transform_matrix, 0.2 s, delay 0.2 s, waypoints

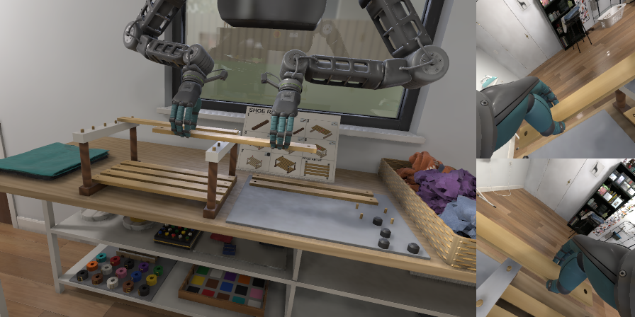R 253 -168 247, 1 0 -100, 100 0 1, 35, tips 15 22 124, 21 72 125, 4 72 125, -13 72 122. L 255 81 248, 0 0 -100, -100 2 0, 35, tips 15 -22 124, 21 -71 125, 4 -72 125, -13 -72 122. Base. Camera 988 116 426, -94 -17 -31, -21 98 8
right matrix: 0.000 1.000 0.006 0.253 1.000 0.000 0.004 -0.168 0.004 0.006 -1.000 0.247; gripper: 0.035; thumb: 0.015 0.022 0.124; index: 0.021 0.072 0.125; middle: 0.004 0.072 0.125; ring: -0.013 0.072 0.122
left matrix: -0.016 -1.000 0.005 0.255 -1.000 0.016 -0.001 0.081 0.001 -0.005 -1.000 0.248; gripper: 0.035; thumb: 0.015 -0.022 0.124; index: 0.021 -0.071 0.125; middle: 0.004 -0.072 0.125; ring: -0.013 -0.072 0.122
base: 0.000 0.000 0.000

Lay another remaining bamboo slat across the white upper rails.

right matrix: 0.005 1.000 0.010 0.264 1.000 -0.005 0.006 -0.268 0.006 0.010 -1.000 0.247; gripper: 0.021; thumb: 0.017 0.044 0.119; index: 0.021 0.060 0.122; middle: 0.004 0.065 0.123; ring: -0.012 0.069 0.121
left matrix: -0.013 -1.000 0.009 0.265 -1.000 0.013 0.001 -0.018 -0.001 -0.009 -1.000 0.248; gripper: 0.020; thumb: 0.017 -0.042 0.119; index: 0.021 -0.061 0.123; middle: 0.004 -0.066 0.124; ring: -0.013 -0.067 0.122
base: 0.000 0.001 0.000
